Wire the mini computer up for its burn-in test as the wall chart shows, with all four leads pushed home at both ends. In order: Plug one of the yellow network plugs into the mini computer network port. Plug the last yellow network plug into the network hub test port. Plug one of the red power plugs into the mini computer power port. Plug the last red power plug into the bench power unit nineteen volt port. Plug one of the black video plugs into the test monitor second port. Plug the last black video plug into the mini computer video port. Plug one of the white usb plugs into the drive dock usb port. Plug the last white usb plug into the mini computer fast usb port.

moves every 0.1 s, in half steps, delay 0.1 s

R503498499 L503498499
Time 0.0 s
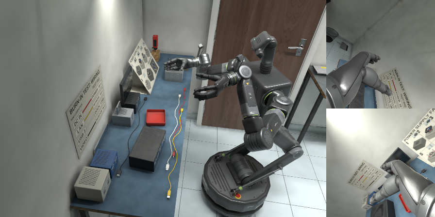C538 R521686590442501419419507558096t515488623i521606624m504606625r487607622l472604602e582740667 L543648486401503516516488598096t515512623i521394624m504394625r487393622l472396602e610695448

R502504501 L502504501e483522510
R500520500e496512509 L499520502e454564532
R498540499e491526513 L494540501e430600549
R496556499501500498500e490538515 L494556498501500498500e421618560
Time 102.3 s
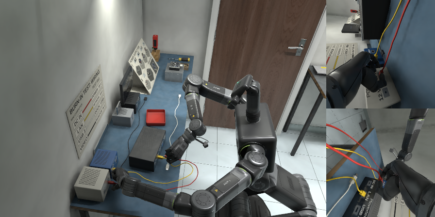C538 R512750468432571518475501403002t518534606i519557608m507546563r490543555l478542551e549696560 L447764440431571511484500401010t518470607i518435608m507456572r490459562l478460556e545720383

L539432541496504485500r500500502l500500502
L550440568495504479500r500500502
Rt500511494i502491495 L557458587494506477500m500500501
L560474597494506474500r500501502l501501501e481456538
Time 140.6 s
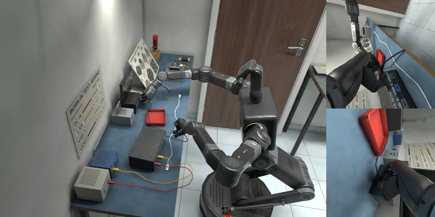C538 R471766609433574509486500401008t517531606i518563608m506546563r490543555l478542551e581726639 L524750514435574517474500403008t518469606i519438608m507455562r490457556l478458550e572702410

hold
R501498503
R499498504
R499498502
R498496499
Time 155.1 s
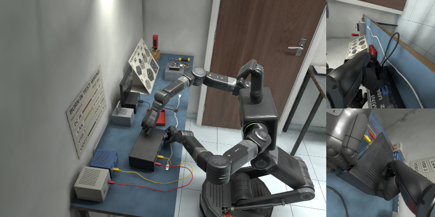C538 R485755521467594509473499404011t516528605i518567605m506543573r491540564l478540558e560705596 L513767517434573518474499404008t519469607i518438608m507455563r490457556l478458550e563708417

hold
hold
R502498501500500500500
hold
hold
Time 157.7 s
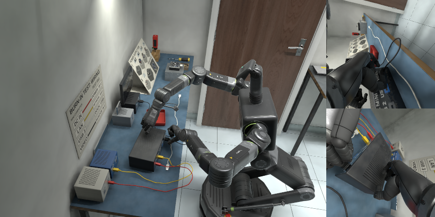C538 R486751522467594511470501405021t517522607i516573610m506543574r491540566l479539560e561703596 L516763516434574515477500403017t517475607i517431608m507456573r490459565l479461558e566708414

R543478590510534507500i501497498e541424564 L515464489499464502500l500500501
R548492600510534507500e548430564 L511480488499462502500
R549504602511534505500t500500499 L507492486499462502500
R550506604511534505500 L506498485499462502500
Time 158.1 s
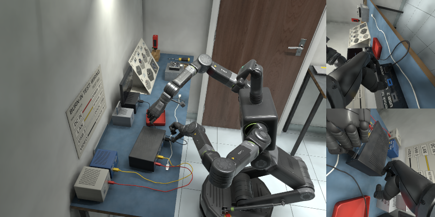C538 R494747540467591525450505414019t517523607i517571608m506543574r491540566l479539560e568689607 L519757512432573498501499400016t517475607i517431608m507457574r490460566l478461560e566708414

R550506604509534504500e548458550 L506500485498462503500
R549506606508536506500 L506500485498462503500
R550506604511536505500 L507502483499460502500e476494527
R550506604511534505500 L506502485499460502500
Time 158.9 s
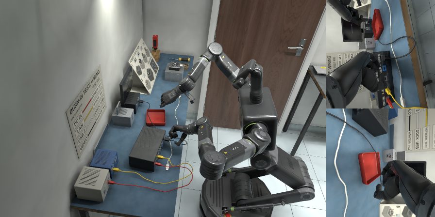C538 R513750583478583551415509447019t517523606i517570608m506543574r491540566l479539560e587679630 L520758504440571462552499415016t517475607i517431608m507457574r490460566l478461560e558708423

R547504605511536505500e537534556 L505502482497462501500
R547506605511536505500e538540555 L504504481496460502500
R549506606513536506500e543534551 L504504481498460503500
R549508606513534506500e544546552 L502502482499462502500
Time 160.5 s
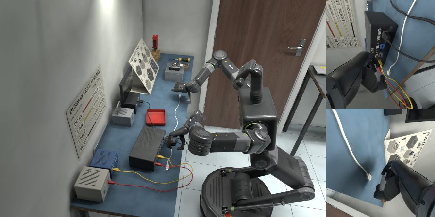C538 R539764640516568572402500522019t517523606i517570608m506543574r491540566l479539560e606705655 L523760491486568428598499480016t517475607i517431608m507457574r490460566l478461560e548699447

hold
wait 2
L501500496
L501500496
L501500496
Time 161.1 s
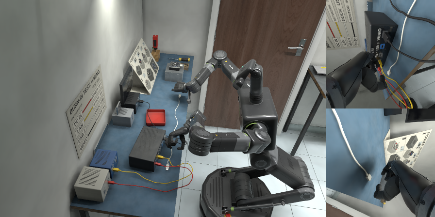C538 R539764640516568572402500522019t517523606i517570608m506543574r491540566l479539560e606705655 L523760491486568428598499480016t517475607i517431608m507457574r490460566l478461560e548699447

hold
hold
R501506498
R501516498500498500500
R502530497500494500500
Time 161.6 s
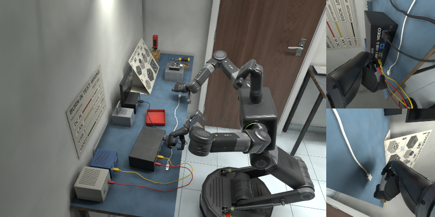C538 R539765640516568572402500522019t517523606i517570608m506543574r491540566l479539560e606705655 L523760490486568428598499480016t517475607i517431608m507457574r490460566l478461560e548699446

R502538497500492500500
R502538497499494502500
R501530496499496502500
R501522496500496500500e501522506
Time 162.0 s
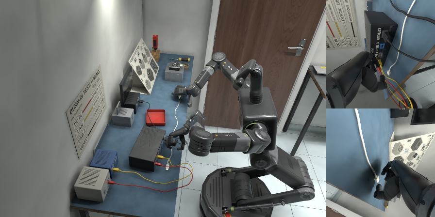C538 R539772640513568572402500518019t517523606i517570608m506543574r491540566l479539560e606708656 L523761490486568428598499480016t517475607i517431608m507457574r490460566l478461560e548699446

R502514497500496500500e502522504
R503506499e502514501
R501500498e500504500
hold
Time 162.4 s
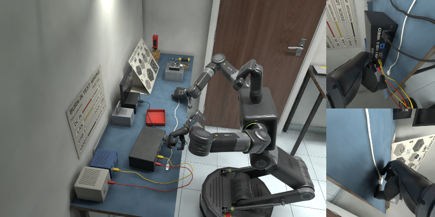C538 R539775640511568572401500516019t517523606i517570608m506543574r491540566l479539560e606712656 L523760490486568428598499480016t517475607i517431608m507457574r490460566l478461560e548699446

Rt500500501
hold
Rt500505500i500495500
Rt501505500
Ri501495500
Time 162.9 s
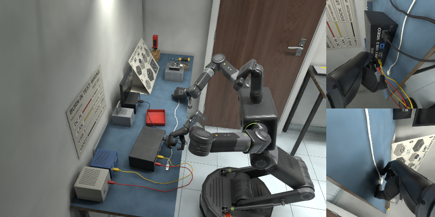C538 R539775640511568572401500516016t516525606i517569608m506543574r491540566l479539560e606712656 L523761490486568428598499480016t517475607i517431608m507457574r490460566l478461560e548699446

Ri501495500
Rt501502500i501495500
Ri501495500
Rt500503500i500495500
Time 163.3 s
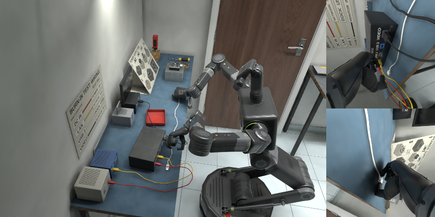C538 R538775640511568572401500516010t517528606i518565608m506543574r491540566l479539560e606712656 L523761490486568428598499480016t517475607i517431608m507457574r490460566l478461560e548699446

Rt500503500i500495500
Rt500503500i500495500
Rt501503500i501495500
Rt501502499i501496498
Rt501511494i502489493m500500498r500500498l500501498
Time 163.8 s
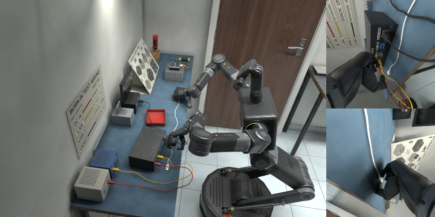C538 R538775640511568572401499516005t517531606i518561608m506543574r491540566l479539560e606712656 L523761490486568428598499480016t517475607i517431608m507457574r490460566l478461560e548699446

Rt502518490i504482488m500500497r500500497l501500497
Rt502520489i504481487m500500497l501500497
Rt503521488i505479487m500500497r500500497l501500497
R503500499m500500497r500500497 Lt500502500i500498500
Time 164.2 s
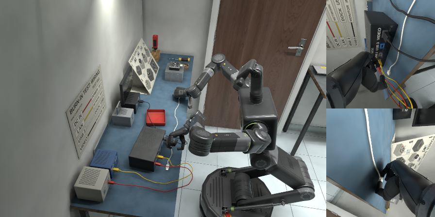C538 R538775640511568572401500516004t517532606i518560608m506543571r491540563l479539557e606712656 L523761490486568428598499480016t517475607i517431608m507457574r490460566l478461560e548699446

R503494499m500500497l500500498
R504482501i505479486m500500497r499500497l500500498 L500500500e501490506
R510462507500502500500 L500500500502500501500e503482509
R519444515t501518490i504482489m500500497r500501497l500501498 L502502501e503480507
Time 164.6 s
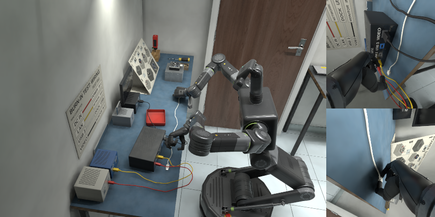C538 R539774640511568572401500516004t518532607i518560608m506543567r491540560l479539554e607711656 L522761490486568428598499480019t517477607i517429608m507457574r490460566l478461560e548699447

R537440535500504500500t500513493i503486492m500500497r500501497l500501498 L503504499e502486508
R554446549500504500500t500510495i502489494m500500497l500501498 L503504499e502484508
R559458555501506498500m500501498r500501498 L500506500e500488510
R552466548l500501499 Le501488506
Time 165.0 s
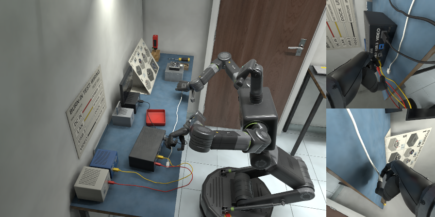C538 R545764646513568572402500518004t518532607i519560609m506543564r490540557l479540552e619710660 L522762491486568428598500480019t517477607i517429608m507457574r490460566l478461560e548695448

R540472537501504498500 L498504499
R529478525m500501500r499502500 L501502498502500501500
R515488513 L501502498
hold
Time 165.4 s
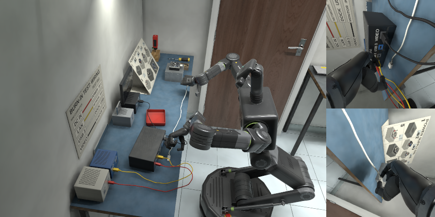C538 R553759654515568571402500520004t518532607i518560609m506544563r490541556l478541551e632713663 L522762491485568428598500480019t517477607i517429608m507457574r490460566l478461560e548694449

hold
hold
hold
hold
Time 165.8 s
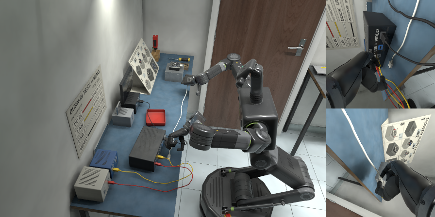C538 R554758655515568572402501520005t518532607i518560609m506545563r490543556l478541551e633714663 L522763491485569429598500480019t517477607i517429608m507457574r490460566l478461560e548694449

hold
R502496497 L502498497
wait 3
L498502499500506500500
L494506498500514500500
L491512496500524500500
L487516494500532500500e511498469
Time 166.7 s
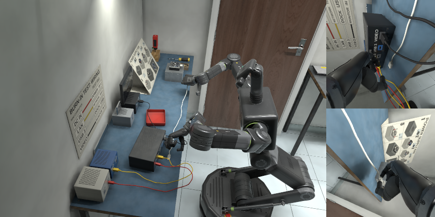C538 R554758655515568572402501520005t518532607i518560609m506545563r490543556l478541551e633714663 L521763491482568429597500476019t517477607i517429608m507457574r490460566l478461560e549694448

L485518494500536500500
L485518494500536500500
L483524496500534500500
L486528495502532501500e512528455
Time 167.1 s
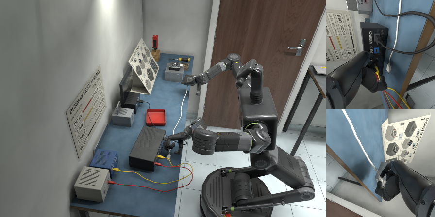C538 R554758655515568572402501520005t518532607i518560609m506545563r490543556l478541551e633714663 L518767491467568435589500454019t517477607i517429608m507457574r490460566l478461560e551695441

L492530494502522501500e506538463
L498530496e498538482
L499522497500502500500e495524497
L501516498
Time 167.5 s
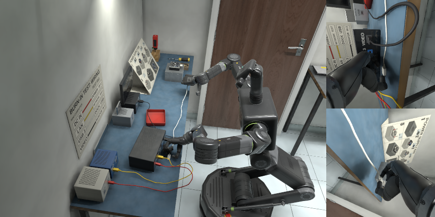C538 R554758655515568572402501520005t518532607i518560609m506545563r490543556l478541551e633714663 L515773490457568441581500441019t517477607i517429608m507457574r490460566l478461560e552701435

L501506498
L503502499
hold
hold
hold
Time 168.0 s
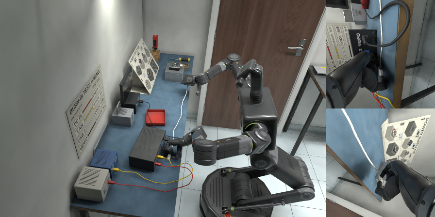C538 R554758655515568572402501520005t518532607i518560609m506545563r490543556l478541551e633714663 L515775490457568441581500441019t517477606i517429608m507457574r490460566l478461560e551702435

Lt501495500i501505500
hold
Li501505500
Li500505500
Li500505500
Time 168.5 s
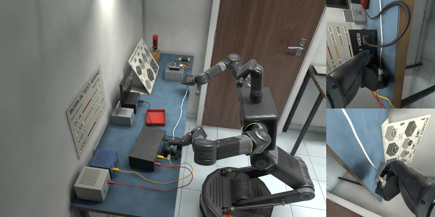C538 R554758655515568572402501520005t518532607i518560609m506545563r490543556l478541551e633714663 L515775490457568441581500441012t517472606i518434608m507457574r490460566l478461560e551702435

Lt500498500i500505500
Lt500497500i500505500
Li500503500
Lt501493497i501507496m500500499r500500499l501500499
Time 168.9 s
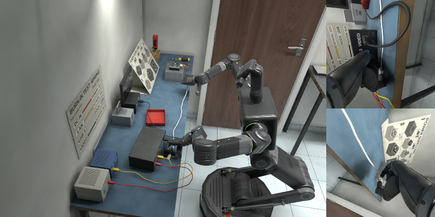C538 R554758655515568572402501520005t518532607i518560609m506545563r490543556l478541551e633714663 L515775490457568441581500441008t517470607i518439608m507457574r490460566l478461560e551702435

Lt502486492i503514491m500500497r500500497l501500497
Lt502483491i503516490
Lt502487494i502511494m500500497r500500497l501500497
Rt499510495i502489493 Lt502488494m500500497r500500497l501499497
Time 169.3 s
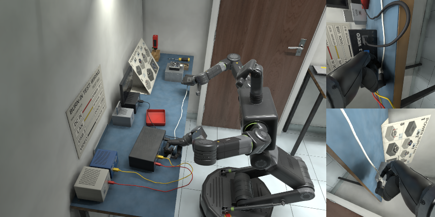C538 R554758655515568572402501520005t518532607i518560609m506545563r490543556l478541551e633714663 L515775490457568441581500441005t517468606i520441607m507457571r490460563l479461557e551702435

Lt502486492i502513493m500500497
Lt502484491i503515491m500500497r500500497l500500498
L501502498t502483489i501517489m500500497l500500498
Lt503482489i498517489m500500497r500499497l500500498
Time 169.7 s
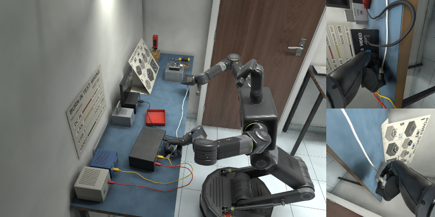C538 R554758655515568572402501520005t517533607i518560609m506545563r490543556l478541551e633714663 L515774490457568441581501441004t517468606i524441607m507457568r490460560l479460554e552702435

Lm500500497l500499498
Lm500499498r500499498
hold
hold
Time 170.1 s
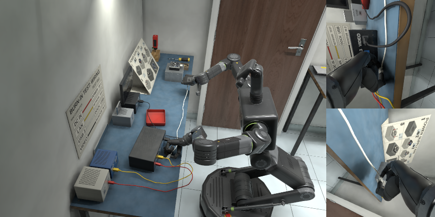C538 R554758655515568572402501520005t516533607i518560609m506545563r490543556l478541551e633714663 L515775491457568441581500441005t517467607i519440607m507456563r490459557l479459552e551702435

Lt503482488m500499499r499499499l500499499
hold
R499494494500498500500 L501494496500502500500
R497488491500496500500 L501486496
R484486474500488500500 L502468497502506501500r500499499
R470488455500478500500 L504450501502512501500t503487491i502514492m500500499
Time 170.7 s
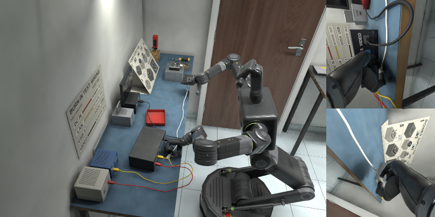C538 R554757654514568572402501519005t516533607i518560609m506545563r490543556l478541551e633714663 L515774490457568441580500440005t518468607i519440607m507455563r490458556l478458551e552702434

R454492437500470500500 L504446501500520500500t502491494i501510495l500499499
R444492426499464502500 L507456505500528500500t502494495i501508496r500499499
R439492419499460502500e447474488 L508468506500532500500r500499500
R437490418499458502500t502511494i503487492e450472485 L508474506500534500500e537510450
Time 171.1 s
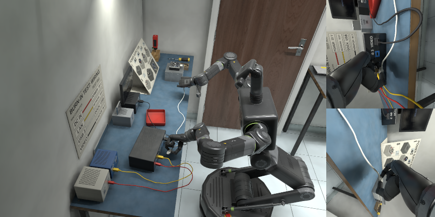C538 R543756641498568573400501497004t516533606i518560608m506545563r490543556l478541551e625711662 L516765491448568449570500429005t519468607i519440607m507455562r490457555l478457550e557697428

R439490419500458500500t502513493i503485491e449474482 L508476506500532500500e535516449
R439492419500458500500t503516492i504483489e449482482 L508482506500532500500t500493495m500500501l501501501e536516447
R437490418499460502500t502518490i502482488e450482481 L507480507502534501500e539502457
R438490421499460502500t503520488i503480486e451484479 L508484506502534501500e540504459
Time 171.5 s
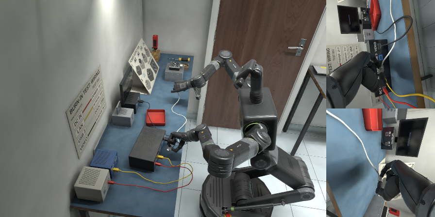C538 R530754625478568570405501469004t517533607i518560608m506545563r490543556l478541551e615706659 L516761493438568462552500415005t519468606i519440607m507455562r490456556l478458550e564699418

R439490422499460502500t503521487i505479485e454486478 L508484506502532501500e538512458
R439492422499458502500e455488477 L508486506500532500500e535522463
R438492424499458502500 L507486507500532500500t500492495i501509496e534518465
R438490424500460500500 L507486507500532500500i501510495e532512471
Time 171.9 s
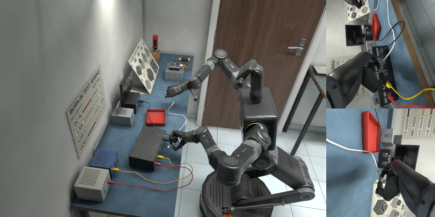C538 R518753611461568562415501447004t517533607i518560608m506545563r490543556l478541551e605702654 L517758495431568475534500406005t519468606i519440608m507455563r490456556l478458551e572701410

R437490423499460502500 L507484507500534500500t500491494e531510475
R437490423499460502500 L508486506501534498500e530512477
R439492427499460502500 L507486507501532498500t501489493i503512494e524508483
R437490426500458500500 L507484507500532500500t501487492i503514492e521502487
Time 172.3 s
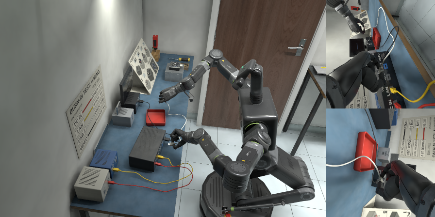C538 R502751593444568548435500424004t517533607i518560608m506545563r490543556l478541551e596699648 L519755498427568493509500400005t519468606i518440607m507455563r490456556l478458551e578703405

R439492427500460500500 L505484506500534500500t501485491i502516491e519506486
R436490427499460502500 L505484506500534500500t502483489i501517489e516502491
R439494429497460501500 L505486506500532500500t502482488i500518488e509504494
R441494433498462499500e453490441 L504488508500530500500t502485490i500516490e503504499
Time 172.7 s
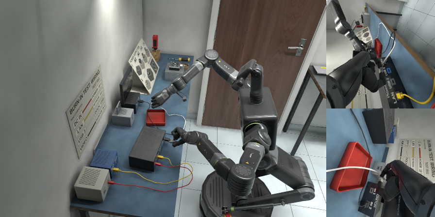C538 R489750577433568530459501409005t517533607i518560609m506545563r490543556l478541551e586696639 L520753499428568510487500401005t518467606i519440608m507455563r490456556l478458551e582704402

R445486438499466502500e454514454 L506484509502528501500t501489493i502512494m500499498r500500499l500499499e501510498
R453494444499470502500e455546467 L507488507500524500500t501494495i501508496e497516498
R460494456499474502500e462554474 L505490506500522500500m500500499e497514501
R469494464499478502500e470546477 L503492507500518500500m500501501e494508501
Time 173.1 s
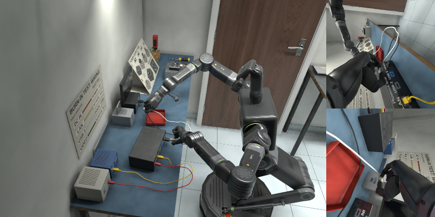C538 R478749564429569514480500402005t517533607i518560609m506545563r490543556l478541551e577698629 L520750501431568523469500405006t519467606i519440608m507454561r490457555l478457550e583706401

R481496478499486502500e480534484 L504494505500512500500
hold
Rt503520488i504480486
Rt502515491i503484489m500500499r500501499l500501499
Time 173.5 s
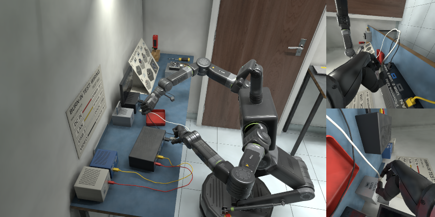C538 R474748560427568508488499401005t517533607i518560609m506545563r490543556l478541551e572704626 L520750502432568528462500407005t519467606i519440608m507455562r490457555l478457550e582707402

Rt502511494i502488492r500501498 Lr500500501l500501501
Rt502509495i501489493r500501499
hold
R502498504l500500501 L502498504
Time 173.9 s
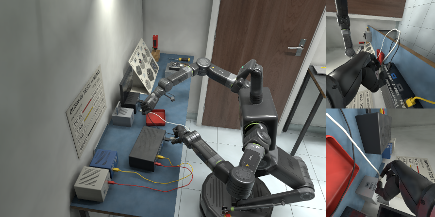C538 R474749560427568508488499401005t518532607i518560608m506545562r490544555l478542550e572704626 L520750502432568528462500407005t519467606i519440608m507455562r490457556l478458551e582707402

hold
R502498504
hold
hold
hold
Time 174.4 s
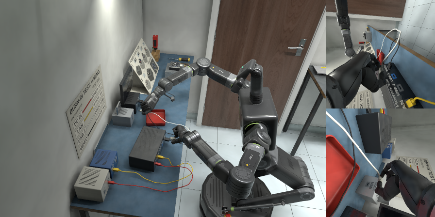C538 R474749560427568508488499401005t518532607i518560608m506545562r490544555l477542551e573704626 L520750502433568528462500407005t519467606i519440608m507455562r490457556l478458551e582707402

R499512502
R493528503
R488548504501498498500
R484558506
R482562505
